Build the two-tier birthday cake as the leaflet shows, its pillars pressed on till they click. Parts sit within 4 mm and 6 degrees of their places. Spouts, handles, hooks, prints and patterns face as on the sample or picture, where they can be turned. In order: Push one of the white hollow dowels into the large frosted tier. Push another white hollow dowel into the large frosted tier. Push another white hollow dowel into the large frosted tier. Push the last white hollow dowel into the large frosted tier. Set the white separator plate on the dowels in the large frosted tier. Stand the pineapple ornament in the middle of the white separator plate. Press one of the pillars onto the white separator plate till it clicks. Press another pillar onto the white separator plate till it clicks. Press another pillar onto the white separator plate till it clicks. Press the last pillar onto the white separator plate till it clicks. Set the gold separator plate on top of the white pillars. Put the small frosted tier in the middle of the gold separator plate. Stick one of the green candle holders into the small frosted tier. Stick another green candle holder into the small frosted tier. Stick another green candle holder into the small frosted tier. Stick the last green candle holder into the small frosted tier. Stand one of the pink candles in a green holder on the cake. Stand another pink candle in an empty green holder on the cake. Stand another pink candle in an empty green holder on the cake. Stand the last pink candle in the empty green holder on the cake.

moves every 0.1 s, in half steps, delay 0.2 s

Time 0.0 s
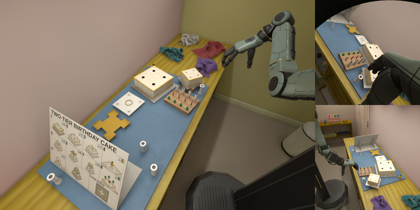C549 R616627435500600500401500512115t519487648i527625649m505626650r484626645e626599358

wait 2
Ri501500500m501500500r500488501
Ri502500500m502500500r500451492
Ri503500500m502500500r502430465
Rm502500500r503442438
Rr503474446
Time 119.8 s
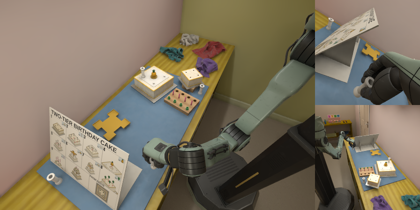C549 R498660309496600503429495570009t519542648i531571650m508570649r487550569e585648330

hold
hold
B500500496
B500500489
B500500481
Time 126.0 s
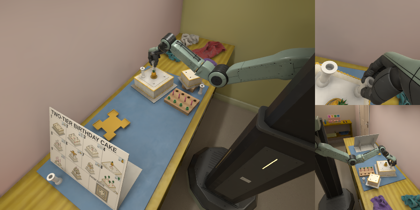C549 R495658484495600505449493586008t519543648i531570650m507570649r487551567e585627410

R500540500
hold
hold
R502528499
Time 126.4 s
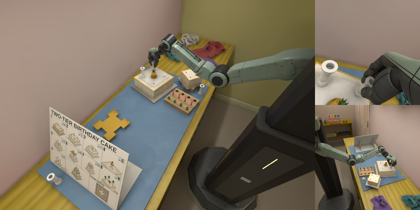C549 R495658484494600505449492586008t519543648i531571650m507571649r487551567e585627410

R502518499
R500508500
R502500499
R502496499
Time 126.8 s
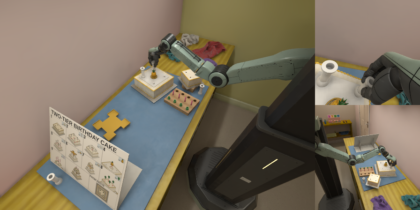C549 R495658484495600505449493586008t519543648i531571650m507571649r487551567e585627410

R500492500
hold
hold
hold
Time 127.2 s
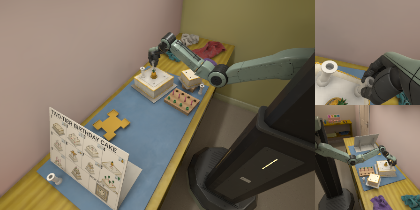C549 R495657484495600504449494586009t519543648i531571650m507571649r487551567e584627410

R500494500
R502490499
hold
hold
hold
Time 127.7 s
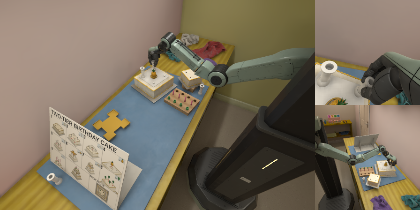C549 R495657484496600504449494586009t519543648i531571650m507571649r487551567e584627410

R501502502t503522492i498489496m500490496
R500506500t501508498i499496499m500496499
R500510500t500499500i500501500m500501500
R500510500
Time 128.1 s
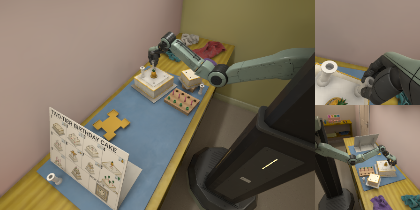C549 R495657484496600504449494586009t519543648i531571650m507571649r487551567e584627410

Ri500501500
R502502499t500500499m500501500
R502500499t500498500i500503500m500503500
R500496500t500492500i499507500m500508500r500499503
R500480500t501489500i499511499m501512500r500497507
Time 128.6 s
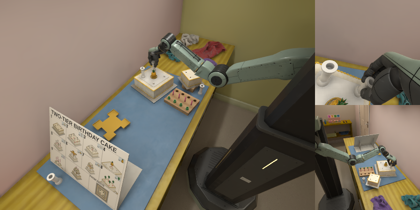C549 R495658484495600504449494586013t519541648i531573650m507573649r487551567e584627410

R500462500t501488500i500511499m501512500r500497508
R500446500500498500500i500507500m501507500r500499507
R502434499500496500500m501502500r500500505
R502420499499488498500
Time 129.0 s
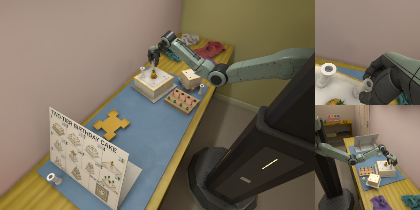C549 R495654484495600504449494586035t519530648i530584649m507585649r487548574e584626411

R500408500499480498500r500500502
R500404500499474498500
R502412499499472498500
R500438500499476498500
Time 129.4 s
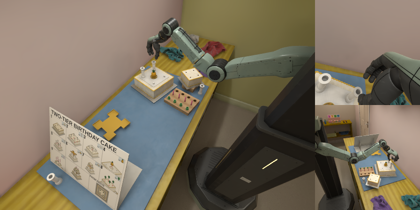C549 R495639484496600504443494582042t520526648i530587650m508587649r487548579e581620414

R500464500499482498500
R500484500499488498500
R500494500500492500500
hold
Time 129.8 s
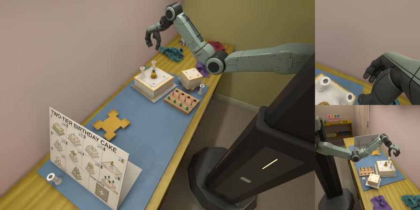C549 R495623484497600503428495569042t520526648i530587650m508587649r487548579e580612419

hold
R500500500
hold
R499500498
B497500499
B491500499
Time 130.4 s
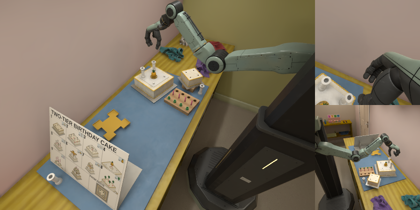C549 R495622484497600503425495567042t520526648i530587650m508587649r487548579e580612420

B485500500
B479500500
B473500500
B468500500
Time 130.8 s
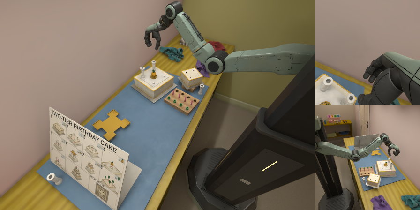C549 R494622481496600503426495567042t520526648i530587650m508587649r487548579e578612417

B463500500
B458500500
B453500500
B449500500
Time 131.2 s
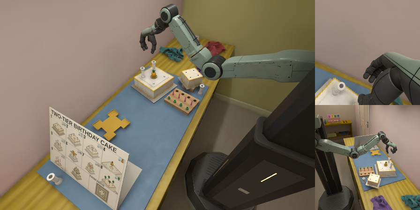C549 R487622469496600503426495567042t520526648i530587650m508587649r487548579e571612405

B446500500
B443500500
B440500500
B438500500
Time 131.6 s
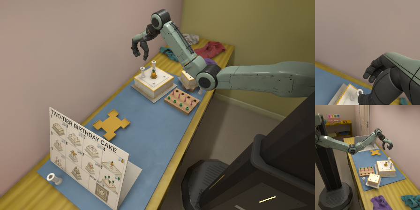C549 R476622449496600503426495567042t520526648i530587650m508587649r487548579e560612385

B436500500
B436500500
B436500500
B436500500
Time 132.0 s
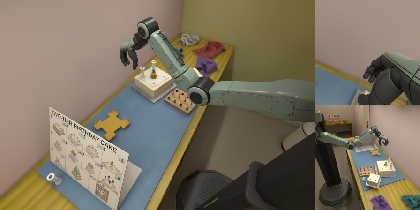C549 R463622425496600503426495567042t520526648i530587650m508587649r487548579e547612362

B437500500
B438500500
B440500500
B443500500
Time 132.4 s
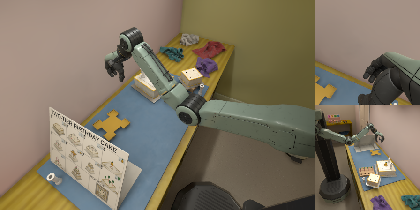C549 R449622401497600503426495567042t520526648i530587650m508587649r487548579e533612337

B447500500
B451500500
B455500500
B459500500
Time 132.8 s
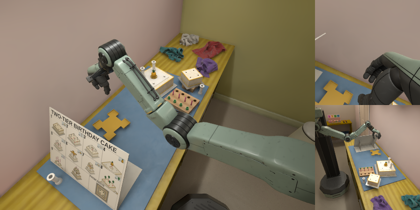C549 R437622381497600503426495567042t520526648i530587650m508587649r487548579e521612315

B464500500
B469500500
B474500500
B480500500
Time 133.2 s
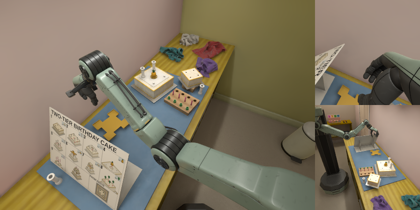C549 R427622362497600503426495567042t520526648i530587650m508587649r487548579e512612299

B487500500
B493500500
hold
hold
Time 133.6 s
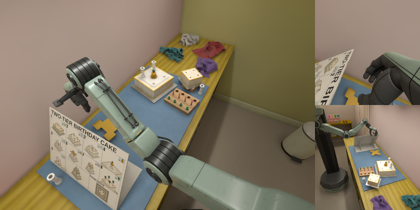C549 R423622354497600503426495567042t520526648i530587650m508587649r487548579e507612291

hold
hold
hold
R496486489500496500500
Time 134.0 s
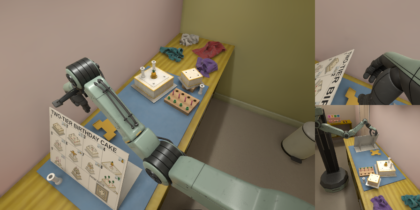C549 R423622354496600503426495567042t520526648i530587650m508587649r487548579e507612290

R492472477501492502500
R482462457503488503500
R472462440503484503500
R462476425503482501500
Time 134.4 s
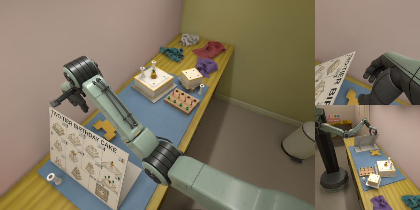C549 R422619351496600503424495564042t520526648i530587650m508587649r487548579e506611290

R455496417503482501500
R452520415501482502500
R454540421501484502500
R457554428500486500500
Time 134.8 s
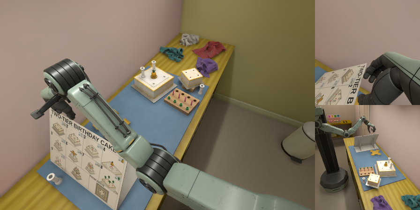C549 R413614336494600505416492554042t520526648i530587650m508587649r487548579e502612283

R459564434498488501500
R459570440498490501500
R461578446500492500500
R463580452500492500500
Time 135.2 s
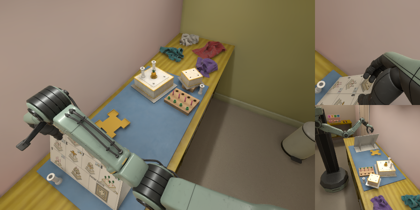C549 R404625319493600505411491544042t520526648i530587650m508587649r487548579e501618274

R466586453498492501500
R468586459498494501500
R467588463499494498500
R469586469499494498500
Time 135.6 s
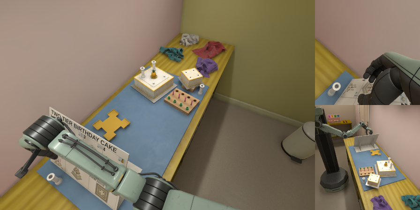C549 R395643308493600504408492539042t520526648i530587650m508587649r487548579e501623267

R471580472497494499500
R478564480
R483544487500498500500
R490528491
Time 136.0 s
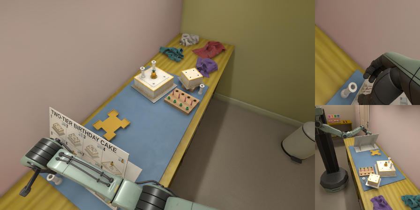C549 R389660301495600502406495535042t520526648i530587650m508587649r487548579e500624263

R494516496
R497508499
hold
hold
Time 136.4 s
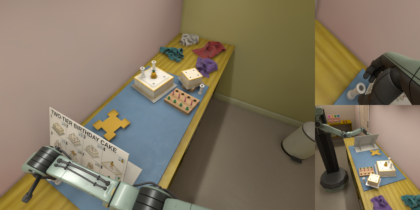C549 R386670298496600502406495533042t520526648i530587650m508587649r487548579e499622262

R499514498
R497530499
R497542499498498501500
R500544500
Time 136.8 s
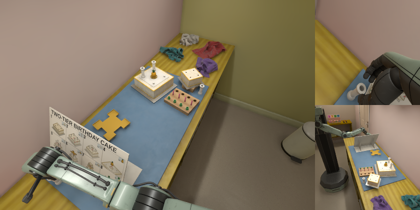C549 R385671298496600502406495533042t520526648i530587650m508587649r487548579e499622262

R502534499500500500500
R500520500
R500508500
hold
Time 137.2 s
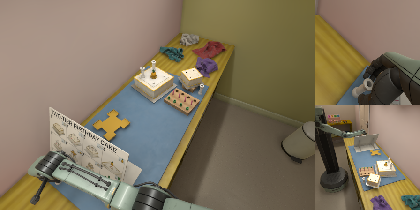C549 R385680298496600501406496533042t520526648i530587650m508587649r487548579e499622263

hold
Ri500498500m500499500
Rt500504500i500495500m500496500
hold
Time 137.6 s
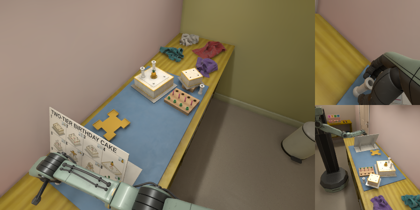C549 R385681298496600501406495533042t520526648i530587650m508587649r487548579e499622263

Ri500495500m500496500
Rt500503500i500495500m500496500
Ri500495500m500496500
Rt500503500i500495500m500496500
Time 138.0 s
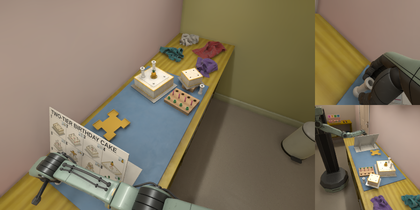C549 R385681298496600501406495533033t520530648i530581650m508582649r487548579e499622263

Rt500503500i500495500m500496500
Rt500503500i500495500m500496500
Rt500503501i500495500m500496501
Rt500503501i500494500m500496501
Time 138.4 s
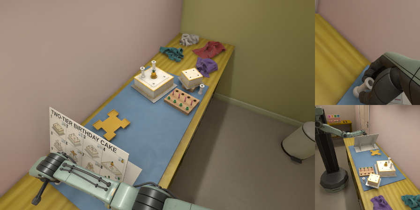C549 R385681298496600501406495533023t520533648i530574650m508577649r487548579e499622263

Rt499504500i500494500m500495500
Rt499506500i500494500m500494500
Rt500502499i500499499m500494499
Ri500500499m500497499
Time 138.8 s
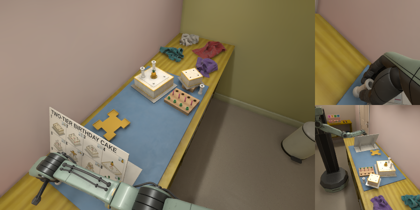C549 R385681298496600501406495533016t520536649i531569651m508572650r487548579e499622263

Rt502514496i499492497m500495497r500500499
Rt502523493i498487496m499492496r500500496
Rt502524493i497487496m499491496
R500496500r500500496
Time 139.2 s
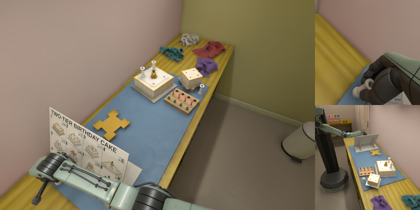C549 R385681298496600501406495533011t520537649i531567650m508568650r487548579e499622263

R500482500r500500497
R500464500i497487495m500490495r500500497
R502442499t503523492r500501497
R504422499
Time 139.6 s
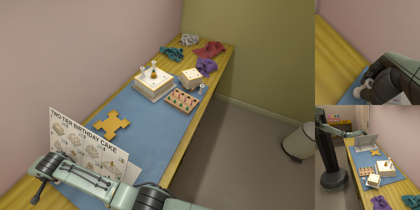C549 R385678298496600501406495533010t519539649i531567651m508569650r487548574e499622263

R503408497t503526491i497485494m499489494r500501497
R505402496t503528490i497484494m498487494r500501497
R508396497t503531488i497483493m498486493
R508396497r500501498
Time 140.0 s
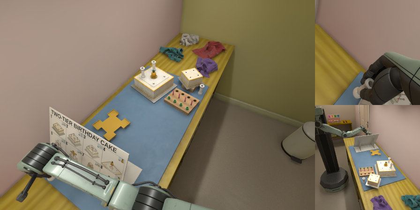C549 R386661298495600501406495533010t519539649i531567650m508569650r487550570e498622263

R511396496r500502499
R512398493
R514398493
R516398492
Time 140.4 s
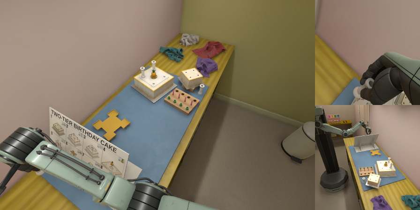C549 R388641297495600501406495533008t519540648i532565650m507568650r487551568e496617263

R520398491
R522398490
R524404489
R526414488
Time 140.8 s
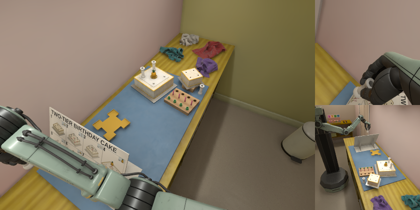C549 R392617295495600501406495533008t519540648i532565650m507568650r487552568e492610265

R524432489
R520452491
R514470493t504527490i495487494m500487494
R509484495t503521493i496489496m501490495r499500499
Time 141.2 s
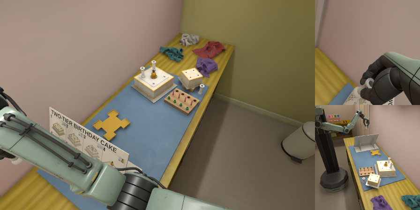C549 R397600293495600501406495533008t519540648i532565650m507569650r487552568e489603265

R504494499
R502498499
Ri497488495
hold
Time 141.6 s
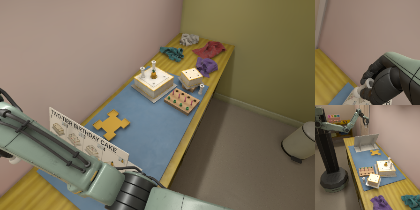C549 R399596292495600501406495533009t519540648i531566650m508569650r486552567e488602265

Rt502524492i496487495m499489495
B505500500
Rt503525491m499488494 B514500500
Ri497486494 B524500500
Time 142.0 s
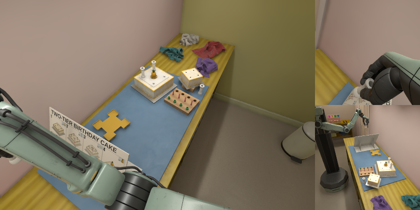C549 R399596292496600501406495533009t519539649i532565650m508569650r486552567e488602265

Rt503526491 B533500500
Rt503526490 B541500500
Rt503527490i496486494m500487494 B548500500
B553500500
